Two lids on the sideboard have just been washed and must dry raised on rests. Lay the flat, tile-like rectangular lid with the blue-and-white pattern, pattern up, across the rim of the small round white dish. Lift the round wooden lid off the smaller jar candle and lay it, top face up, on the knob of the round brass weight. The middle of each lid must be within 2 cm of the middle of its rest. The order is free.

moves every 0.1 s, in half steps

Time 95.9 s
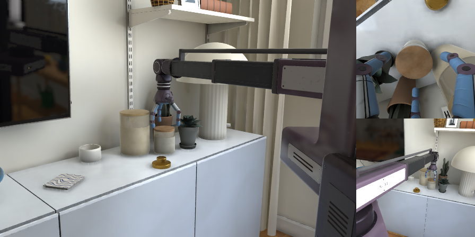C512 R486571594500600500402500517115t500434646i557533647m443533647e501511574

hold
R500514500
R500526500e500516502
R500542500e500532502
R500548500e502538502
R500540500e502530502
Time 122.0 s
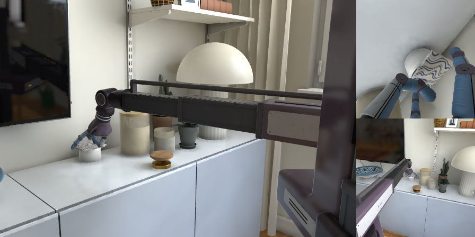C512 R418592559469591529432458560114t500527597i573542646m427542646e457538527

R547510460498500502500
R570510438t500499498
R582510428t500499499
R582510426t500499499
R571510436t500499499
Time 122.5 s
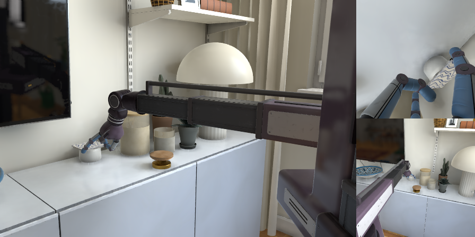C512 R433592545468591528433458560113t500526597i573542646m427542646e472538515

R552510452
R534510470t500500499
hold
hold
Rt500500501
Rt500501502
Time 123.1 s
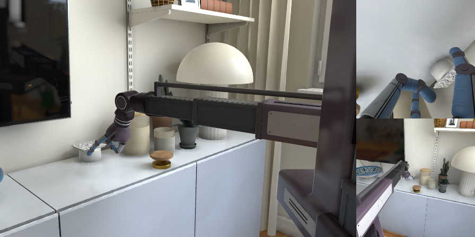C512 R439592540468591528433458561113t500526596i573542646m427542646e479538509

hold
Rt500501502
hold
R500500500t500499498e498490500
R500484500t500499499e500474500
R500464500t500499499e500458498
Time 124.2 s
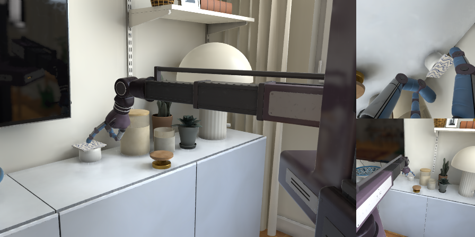C512 R439579540468591528433458561113t500526596i573542646m427542646e479525509

Rt500500501
hold
Rt500501502
hold
hold
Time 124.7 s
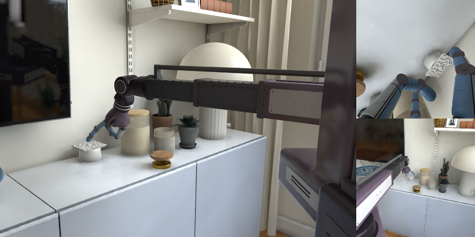C512 R439579540468591528433458561114t500527598i573542646m427542646e479524509

Rt500481528i470483501m530483501
Rt500443547i476486501m524486501
Rt500416543i485491499m515491499
Rt500431524i505503498m495503498
Rt500452505i513508499m487508499
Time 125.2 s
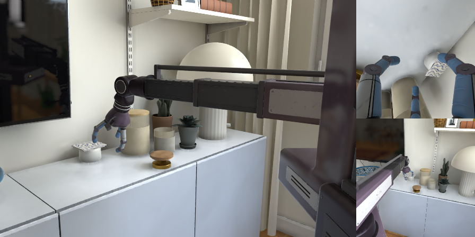C512 R439579540468591528433458561102t500448648i554531647m446531647e479524509

Rt500475499
hold
Rt500493498i502501500
hold
hold
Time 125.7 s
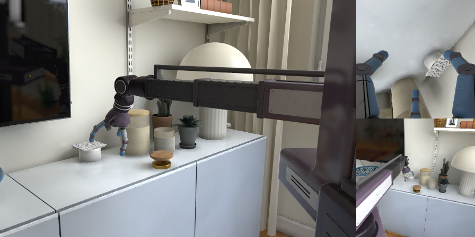C512 R439579540468591528433458561127t500429647i562536647m438536647e479524509

Rt500499500
hold
hold
hold
hold
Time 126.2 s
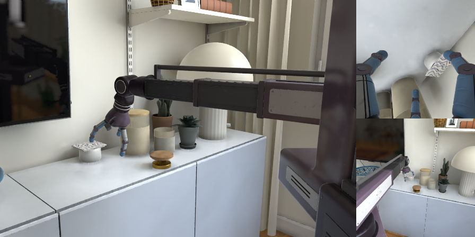C512 R439579540468591528433458561128t500428646i562536647m438536647e479524509

hold
hold
hold
hold
hold
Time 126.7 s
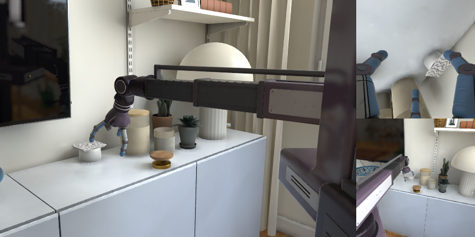C512 R439579540468591528433458561128t500428646i562536647m438536647e479524509

done
